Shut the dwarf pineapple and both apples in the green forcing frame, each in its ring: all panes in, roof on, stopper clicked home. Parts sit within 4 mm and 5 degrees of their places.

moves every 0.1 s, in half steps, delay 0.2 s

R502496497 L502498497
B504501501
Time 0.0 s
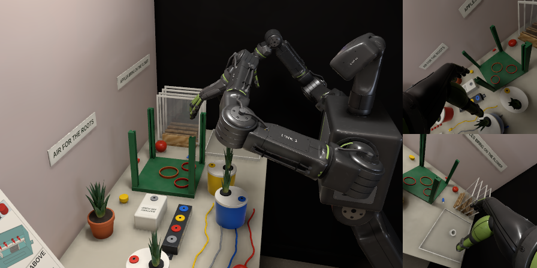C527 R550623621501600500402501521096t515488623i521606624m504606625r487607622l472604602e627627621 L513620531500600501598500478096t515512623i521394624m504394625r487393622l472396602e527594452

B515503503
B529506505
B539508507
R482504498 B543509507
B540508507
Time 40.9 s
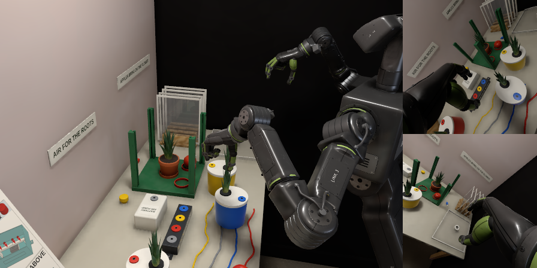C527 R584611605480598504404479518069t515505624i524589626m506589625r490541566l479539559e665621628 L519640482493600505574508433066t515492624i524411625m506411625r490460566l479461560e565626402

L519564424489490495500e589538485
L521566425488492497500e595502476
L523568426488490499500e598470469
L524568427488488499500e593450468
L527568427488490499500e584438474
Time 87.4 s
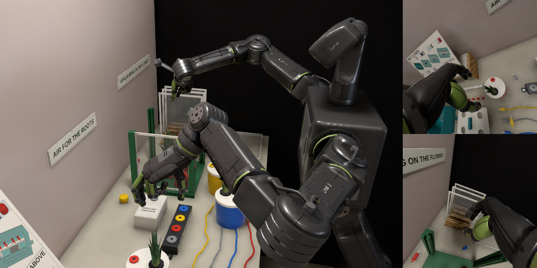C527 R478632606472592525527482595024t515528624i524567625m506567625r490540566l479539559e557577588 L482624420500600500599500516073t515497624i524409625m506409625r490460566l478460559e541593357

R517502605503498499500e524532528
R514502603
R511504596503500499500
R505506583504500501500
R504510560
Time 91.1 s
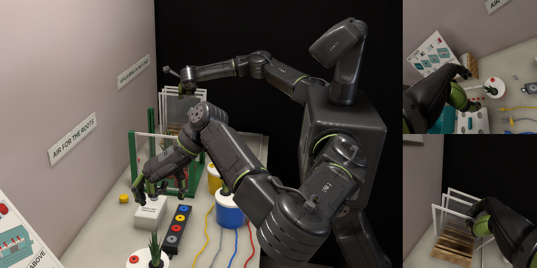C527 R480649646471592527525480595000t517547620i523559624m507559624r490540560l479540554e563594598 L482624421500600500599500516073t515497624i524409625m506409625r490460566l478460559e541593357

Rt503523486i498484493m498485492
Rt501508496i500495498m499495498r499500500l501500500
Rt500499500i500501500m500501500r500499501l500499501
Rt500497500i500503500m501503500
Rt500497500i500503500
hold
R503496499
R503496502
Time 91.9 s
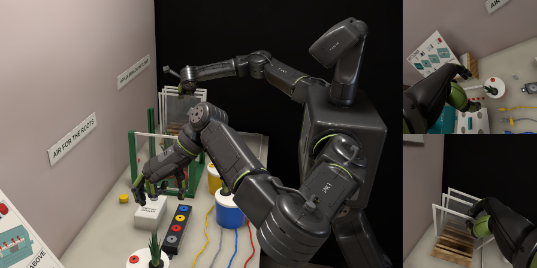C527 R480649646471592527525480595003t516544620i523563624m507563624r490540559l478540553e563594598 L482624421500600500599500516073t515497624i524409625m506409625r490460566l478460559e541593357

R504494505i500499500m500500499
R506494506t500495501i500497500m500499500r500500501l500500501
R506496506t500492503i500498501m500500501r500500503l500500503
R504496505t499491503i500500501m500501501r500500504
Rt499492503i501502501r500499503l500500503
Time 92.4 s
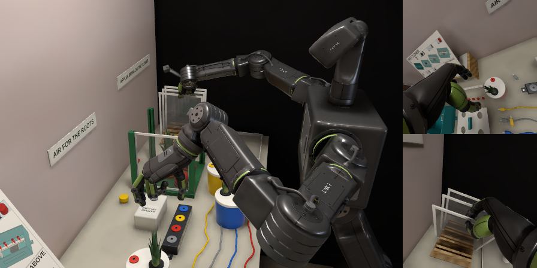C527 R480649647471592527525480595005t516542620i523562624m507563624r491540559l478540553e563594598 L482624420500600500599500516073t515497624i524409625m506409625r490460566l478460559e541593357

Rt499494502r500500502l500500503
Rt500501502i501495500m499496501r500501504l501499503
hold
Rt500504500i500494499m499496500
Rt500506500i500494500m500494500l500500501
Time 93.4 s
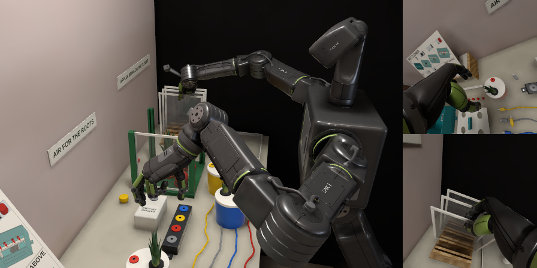C527 R480648648471592527525480595002t515538625i524554626m506555626r491541566l479539560e563594598 L482624421500600500599500516073t515497624i524409625m506409625r490460566l478460559e541593357

Rt507546470i494476487m498479485
Rt507544471r500500497l501501497
R504496498t508543472r500500497l501501497
hold
R503484499r500500497l500500498
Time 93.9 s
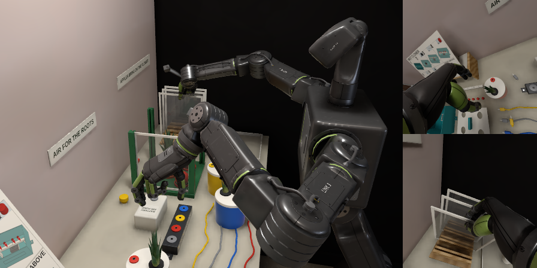C527 R480649648471592527525480595000t515541623i524553625m505553625r490540563l479539557e563594598 L482624421500600500599500516073t515497624i524409625m506409625r490460566l478460559e541593357

R503466499
R502446497r500501497l500500498
R502430497
R502420489
R499416476t506542473r500501498l500501498e502462489
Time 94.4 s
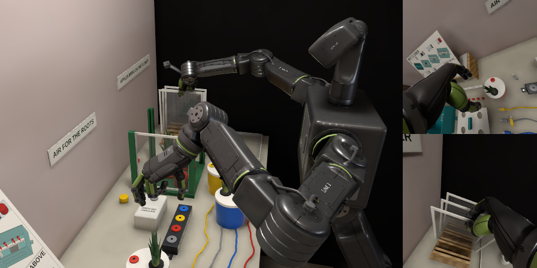C527 R480643648471592527525480595000t515541623i524553625m506553625r490541559l479540554e564592598 L482624421500600500599500516073t515497624i524409625m506409625r490460566l478460559e541593357

R497418455500498500500
R495422435
R498424424r500501499l500501499
R500426421
R503426420e493460478
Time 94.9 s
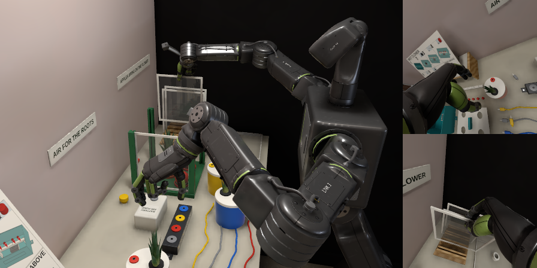C527 R480622639470592527524480595000t515541623i524553625m506553625r490542557l478541551e565583596 L482624421500600500599500516073t515497624i524409625m506409625r490460566l478460559e541593357

R504426421497500501500e492458476
R505422424e490460475
R506424425e488462471
R504424426e486462467
R503422427498498499500e482462462
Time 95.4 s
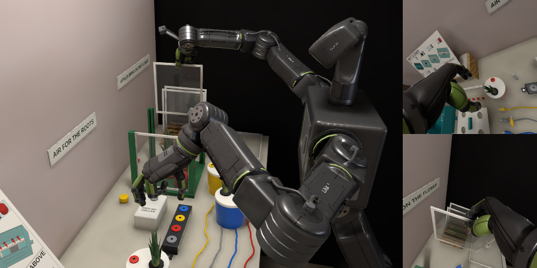C527 R480602618470592526524481595000t515541623i524553625m506553625r490543556l478542550e564573591 L482624420500600500599500516073t515497624i524409625m506409625r490460566l478460559e541593357

R503428427e482464459
R501446429498500499500e480472461
R501468441e482480469
R502496458e491488482
R503512478e496496492
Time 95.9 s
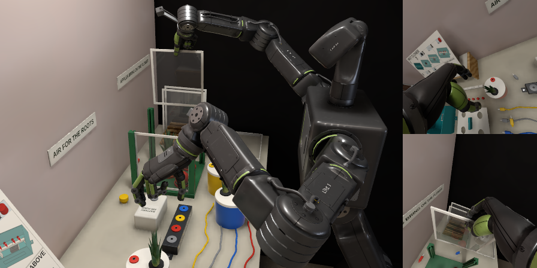C527 R480584598471592525524482595000t515541623i524553625m506553625r490543556l478542550e560563582 L482624420500600500599500516073t515497624i524409625m506409625r490460566l478460559e541593357

R504508493e499498497
hold
hold
hold
hold
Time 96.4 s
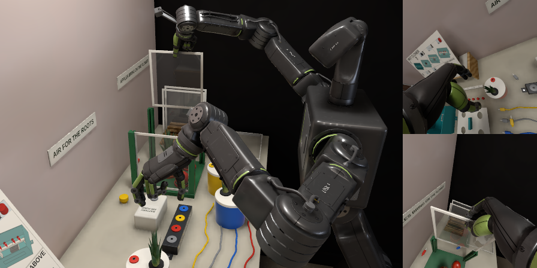C527 R480585592471592525524482595000t515541623i524553625m506553625r490543556l478542550e559561579 L482624420500600500599500516073t515497624i524409625m506409625r490460566l478460559e541593357

Ri493476486
hold
R503498502
hold
hold
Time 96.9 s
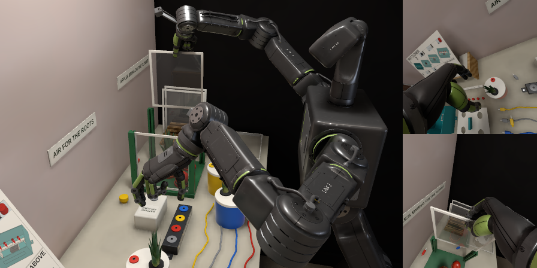C527 R480585592471592525524482595000t515541623i524553625m506553625r490543556l478542550e559561579 L482624420500600500599500516073t515497624i524409625m506409625r490460566l478460559e541593357

hold
R504502501499500502500
R503506502501502503500
R503508502501502503500
R503506502501502503500
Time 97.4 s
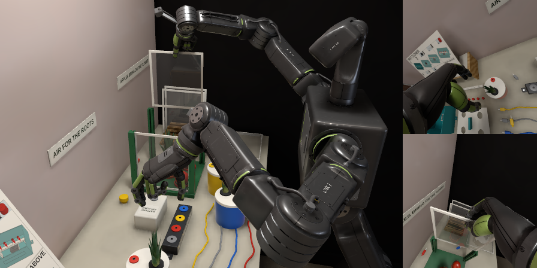C527 R480585592470592525524482595000t515541623i524553625m506553625r490543556l478542550e560561580 L482624420500600500599500516073t515497624i524409625m506409625r490460566l478460559e541593357

hold
hold
hold
hold
hold
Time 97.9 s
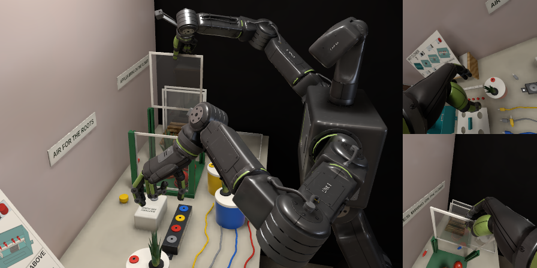C527 R480587592469592526525482595000t515541623i524553625m506553625r490543556l478542550e560562581 L482624420500600500599500516073t515497624i524409625m506409625r490460566l478460559e541593357

hold
R504496498
hold
R504496498
R504496498
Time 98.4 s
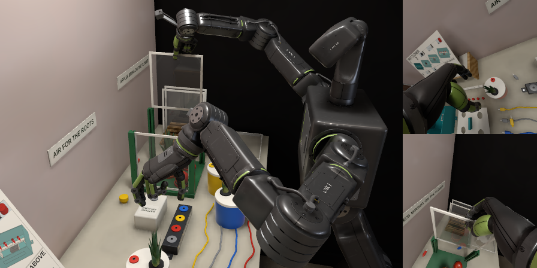C527 R480587592469592526525482595000t515541623i524552625m506553625r490543556l478542550e560562580 L482624420500600500599500516073t515497624i524409625m506409625r490460566l478460559e541593357

hold
hold
hold
hold
hold
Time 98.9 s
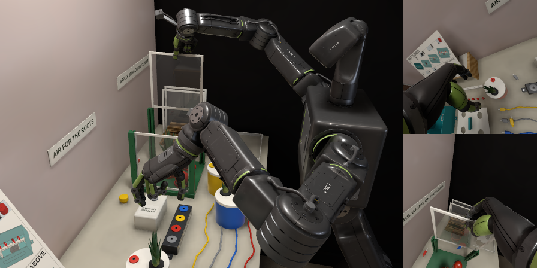C527 R480587592469592526525482595000t515541623i524552625m506553625r490543556l478542550e560562580 L482624420500600500599500516073t515497624i524409625m506409625r490460566l478460559e541593357

R503500499
R503502499
R503504499
R503506499
R504508501
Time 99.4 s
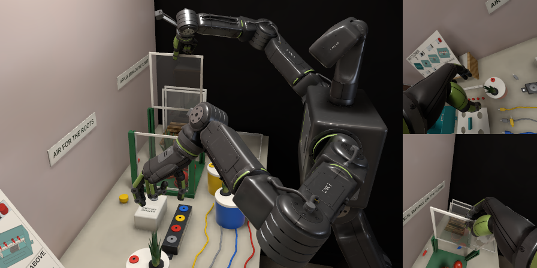C527 R480587592469592526525482595000t515541623i524553625m506553625r490543556l478542550e560562580 L482624420500600500599500516073t515497624i524409625m506409625r490460566l478460559e541593357

R504506501
hold
hold
R503498499
hold
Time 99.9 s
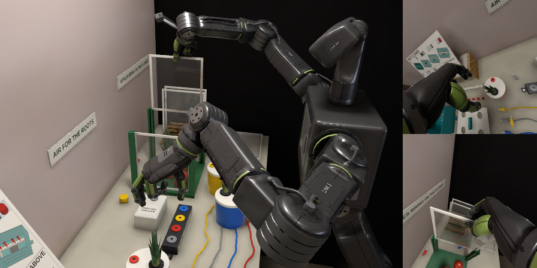C527 R480589592469592526525482595000t515541623i524553625m506553625r490543556l478542550e560563581 L482624420500600500599500516073t515497624i524409625m506409625r490460566l478460559e541593357

Rt506541474i493476486
hold
hold
R505518503498502499500
R504540505
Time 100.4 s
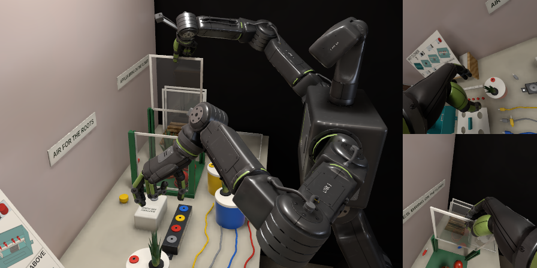C527 R480589592469592526525482595000t515541623i524552625m506553625r490543556l478542550e559563581 L482624420500600500599500516073t515497624i524409625m506409625r490460566l478460559e541593357

R502556508497500501500
R502564508e501524517
R504580505e497528515
R506592502e492536516
R503602499e488538514
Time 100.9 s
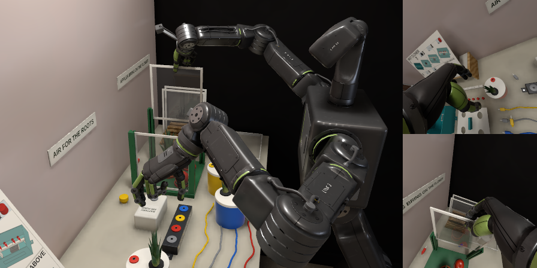C527 R480601593469592524526483595000t515541623i524552625m506553625r490543556l478542550e559568585 L482624420500600500599500516073t515497624i524409625m506409625r490460566l478460559e541593357

R503604499
R503602499
R504596501
R504580501
R504560501e487524498
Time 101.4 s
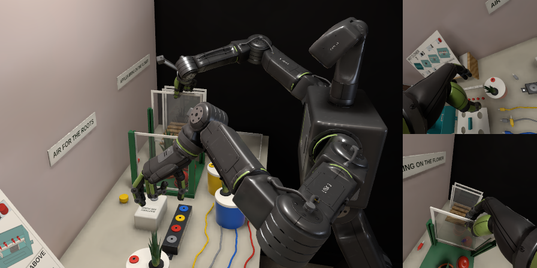C527 R480629593470592524526483595000t515541623i524552625m506553625r490543556l478542550e557579589 L482624420500600500599500516073t515497624i524409625m506409625r490460566l478460559e541593357

R503538499
R503522499 L503498499
R503516499
R503514499
R503508499
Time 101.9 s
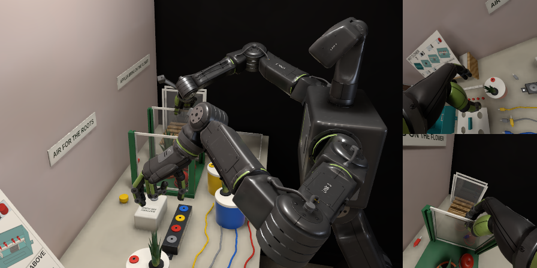C527 R480645593470592524526483595000t515541623i524552625m506553625r490543556l478542550e554585589 L482624420500600500599500516073t515497624i524409625m506409625r490460566l478460559e541593357

hold
hold
Rt503523490i496487494m499489494
Rt499500500i500499500m500499500
Rt500498500i500502500m500502500
R502498501t500496500i501504500m500504500
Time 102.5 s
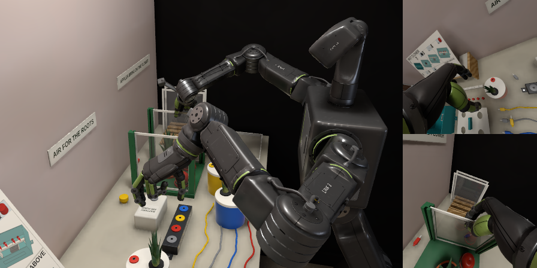C527 R480647593469592524526483595000t515540623i523553625m506554625r490543556l478542550e554586589 L482624420500600500599500516073t515497624i524409625m506409625r490460566l478460559e541593357

Rt500491500i501511500m500510500r500499502l500499501
Rt500487500i500513500m500512500r500497503l501498505
Rt500491500i500509500m500508500r500498506l500499504
Rt500496500r500499504l501498504
Rl501499504
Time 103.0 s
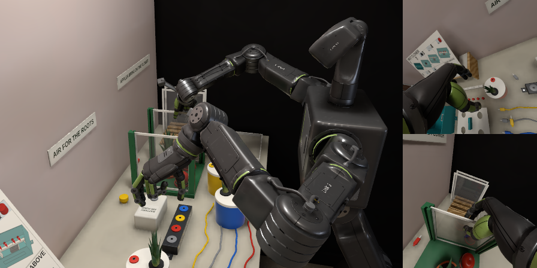C527 R480647593470592524526483595021t515529624i524565625m506565625r490541558l478540553e554586589 L482624420500600500599500516073t515497624i524409625m506409625r490460566l478460559e541593357

Rr500500502l501499504
Rr500500502l500501503
Rr500500502l500500502
Rr500500502
Rr500500502
R503494499r500500502
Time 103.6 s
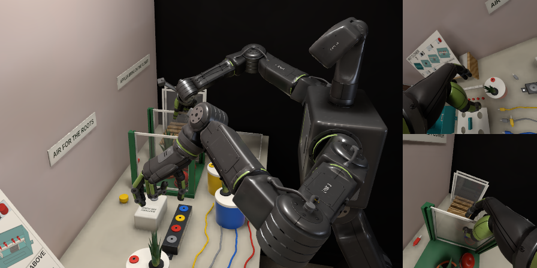C527 R480647593470592524526483595025t515527624i524567625m506566625r490540564l479539559e554586589 L482624420500600500599500516073t515497624i524409625m506409625r490460566l478460559e541593357

R503476499
R502454504
R503436517498500499500
R502430537e518472505
R502444569498502499500e526480512
R506466595e532496521
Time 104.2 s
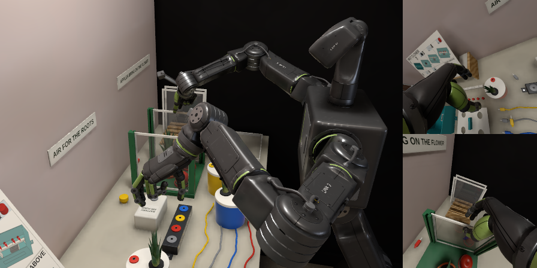C527 R480639594470592524526484595025t515527624i524567625m506566625r490540566l479539559e556583590 L482624420500600500599500516073t515497624i524409625m506409625r490460566l478460559e541593357

R511490610e533510527
R511502613e531516525
R513508611e524518521
R514508610e518518517
R509504609e512518511
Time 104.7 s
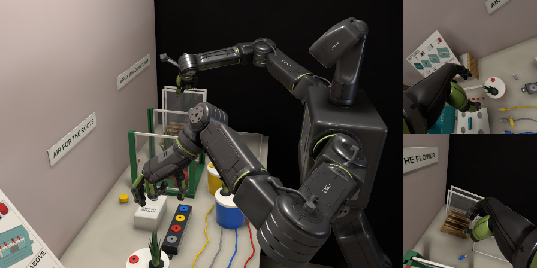C527 R481631619471593523526485595025t515527624i524567625m506566625r490540566l479539559e564582596 L482624420500600500599500516073t515497624i524409625m506409625r490460566l478460559e541593357

R508502608503498499500e499518504
R506502600
R504502589504500501500
R503508564504500501500
R502512540
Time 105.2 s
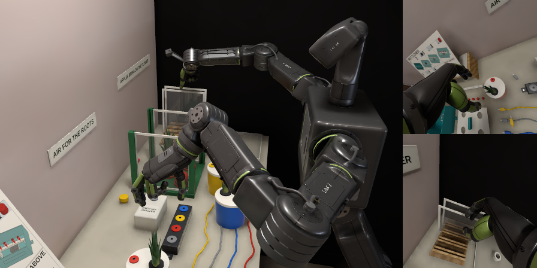C527 R483633649471593523525484595025t515527624i524567625m506566625r490540566l479539559e566587598 L482624421500600500599500516073t515497624i524409625m506409625r490460566l478460559e541593357

R501508517
hold
R502498497502500501500
hold
hold
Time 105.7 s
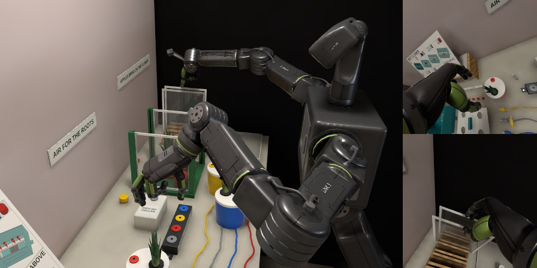C527 R483636660471593524525483595025t515527624i524567625m506566625r490540566l479539559e564591598 L482624421500600500599500516073t515497624i524409625m506409625r490460566l478460559e541593357

R501496498
hold
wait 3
R502496497
R503496495
hold
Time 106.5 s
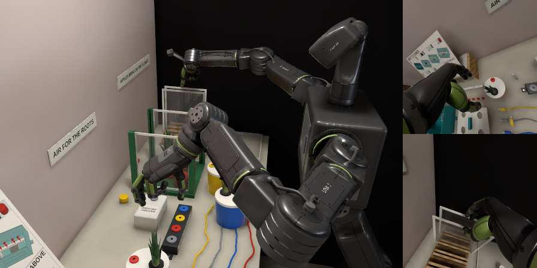C527 R483636659471592525525483595025t515527624i524567625m506566625r490540566l479539559e564591598 L482624421500600500599500516073t515497624i524409625m506409625r490460566l478460559e541593357

hold
hold
R500516500499500502500t500502500i500498500m500499500
R500534500t501510498i499494499m500495499r500500498l500501498
R502542501497500501500t501504499i499497499m500498499r499500500l500501500
R502542501t501514496i499493498m500493497r500500498l500501498
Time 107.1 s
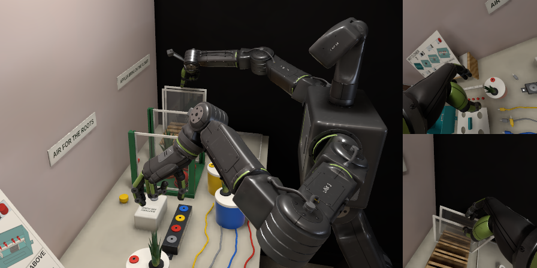C527 R483637659470592524525483595024t515527624i524566625m506566625r490540566l479539559e564591598 L482624420500600500599500516073t515497624i524409625m506409625r490460566l478460559e541593357

R503538499t500499501i500500501m500499500r500500501l500500501e492514497
R502530497t500507498i500496499m500496499r500500499l500500499e491508496
R502514497t499492503i501504501m500504502r500500502l500499502
R502504497
hold
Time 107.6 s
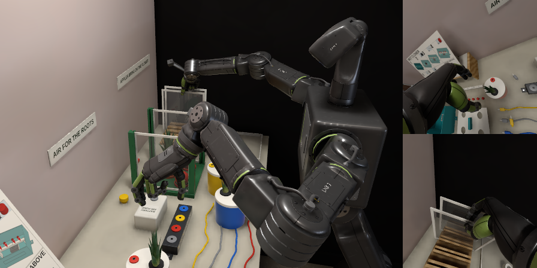C527 R483648660470593523526484595009t516536622i523561625m506561624r490540565l478540559e563595598 L482624421500600500599500516073t515497624i524409625m506409625r490460566l478460559e541593357

Rt500503501i500497501m500497501
hold
Rt500506500i500495500m500495500
Rt500506500i500494500m500494500
Rt500505500i500494500m500495500
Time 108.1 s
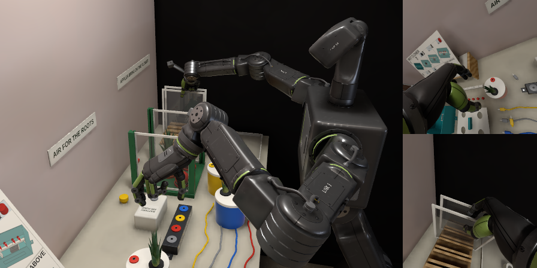C527 R483649659470593523526484595012t515534625i524561626m506561626r490540566l478539560e563596598 L482624421500600500599500516073t515497624i524409625m506409625r490460566l478460559e541593357

Rt500505500i500494500m500495500
Rt500502500i500494500m500494500
Rt501511496i499494498m500495498r500500499l501500499
Rt504530486i496486493m499488492r500500497l501500498
Rt507545473i494479488m498481487l501500497
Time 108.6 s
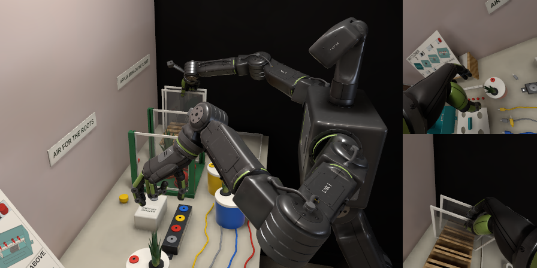C527 R483649659470593523526484595001t515538625i524554627m506555626r490540566l478539560e563596598 L482624421500600500599500516073t515497624i524409625m506409625r490460566l478460559e541593357

Rt508547468i494477486m498479486r500500497
R503492499t508546469i494476486m497478486r500500497l501500497
R504474498t508545470r500500497
R504454498r500500497l501501498
R502436497r500500497l500500498
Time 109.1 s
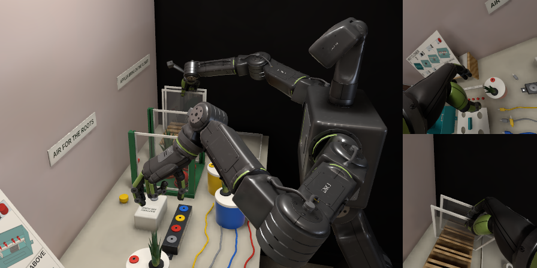C527 R483649659471593523525484595000t515542624i524554626m506554625r490540563l479539557e563596598 L482624421500600500599500516073t515497624i524409625m506409625r490460566l478460559e541593357

R503424495500498500500
R505416484500490500500r500501497l500500498
R512414472500482500500e540460512
R518414462502474501500e557460519
R520416451502468501500r499501499l500501499
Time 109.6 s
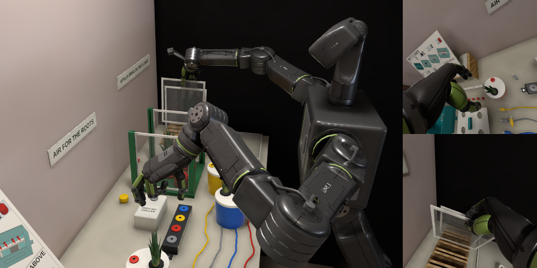C527 R483633658470593522522484596000t515542624i524553626m507554625r490540559l479539554e566589598 L482624421500600500599500516073t515497624i524409625m506409625r490460566l478460559e541593357

R521422447500464500500
R518424444500464500500
R515426441500464500500r500501499l500501499
R515426438500464500500
R516426436500464500500
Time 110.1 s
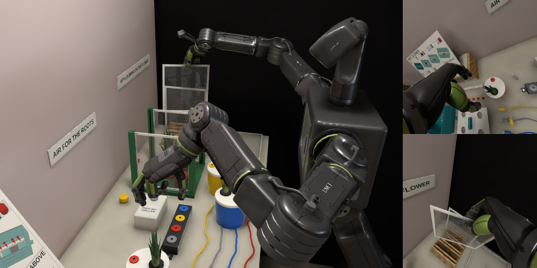C527 R488611645464592513494484598000t515542624i524553626m507554625r490541557l479540552e583582604 L482624421500600500599500516073t515497624i524409625m506409625r490460566l478460559e541593357

R515426433499464502500e528486502
R514430428499464502500e524484499
R515434423500466500500
R515442419500466500500
R515450416500464500500
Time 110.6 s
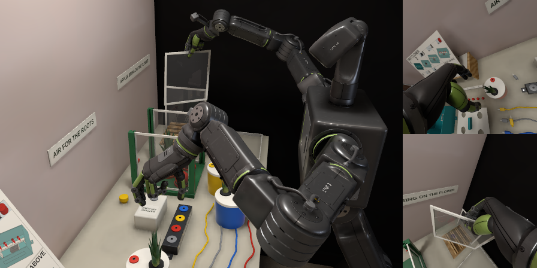C527 R491593627461592500461483591000t515542624i524553626m507554625r490542556l478541551e592580605 L482624421500600500599500516073t515497624i524409625m506409625r490460566l478460559e541593357

R516458415500464500500
R516464410500464500500
R517474406500464500500e511492498
R516482403500464500500
R516490400499464502500
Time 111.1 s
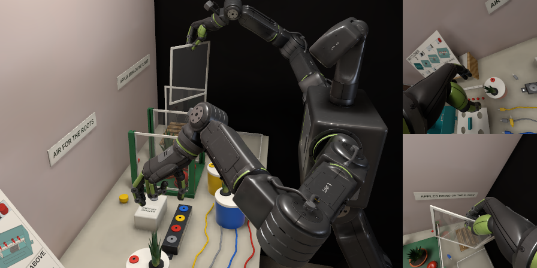C527 R495580604464592488433483573000t515542624i524553626m507554625r490542556l478541551e595578605 L482624421500600500599500516073t515497624i524409625m506409625r490460566l478460559e541593357

R516498400499464502500
R516504403500464500500
R519508407500464500500e500498500
R519512417500468500500e503498499
R519512431499472502500
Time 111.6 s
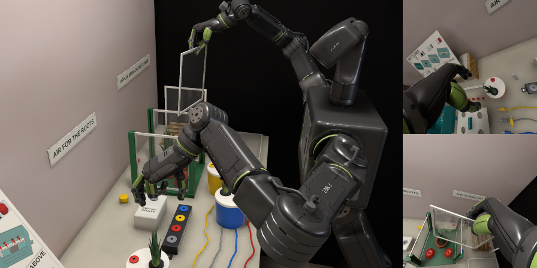C527 R499579577469592477413482546000t515542624i524553626m507554625r490542556l478541551e596578605 L482624420500600500599500516073t515497624i524409625m506409625r490460566l478460559e541593357

R516516451499478502500
R511516469500486500500
R505510484500492500500
hold
hold
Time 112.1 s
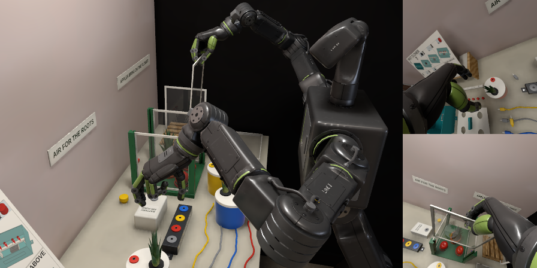C527 R503584560475592471405482525000t515542624i524553626m507554625r490542556l478541551e596579605 L482624420500600500599500516073t515497624i524409625m506409625r490460566l478460559e541593357

hold
hold
hold
hold
hold
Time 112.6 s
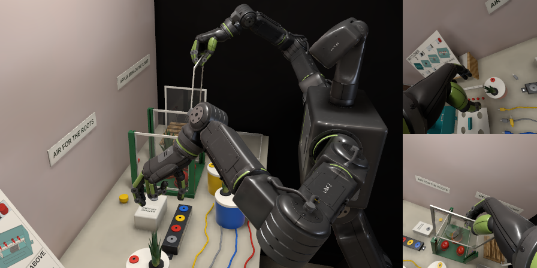C527 R503585560475592470404482523000t515542624i524553626m507554625r490542556l478541551e596580606 L482624420500600500599500516073t515497624i524409625m506409625r490460566l478460559e541593357

R502498501
hold
hold
hold
R510500499500502500500
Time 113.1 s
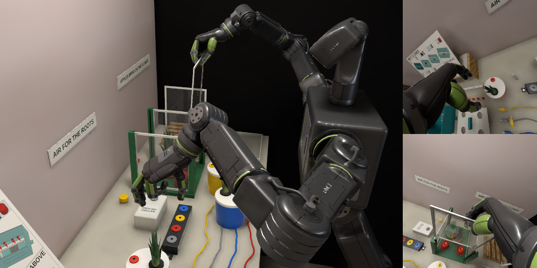C527 R503585560475592470404482523000t515542624i524553626m507554625r490542556l478541551e596580606 L482624420500600500599500516073t515497624i524409625m506409625r490460566l478460559e541593357

R516506501503502499500
R518508502503502499500
R516508501503502499500
hold
hold
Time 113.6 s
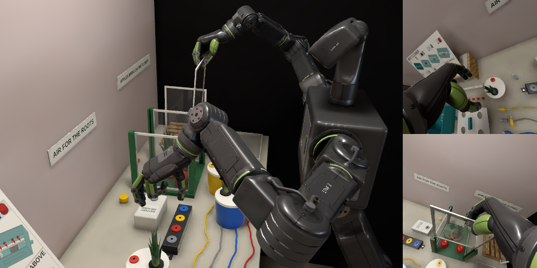C527 R505586560475593472405482525000t515542624i524553626m507554625r490542556l478541551e598581606 L482624420500600500599500516073t515497624i524409625m506409625r490460566l478460559e541593357

Rt509545470m497477485r500501499l500501500
hold
hold
R503500499
R501504498
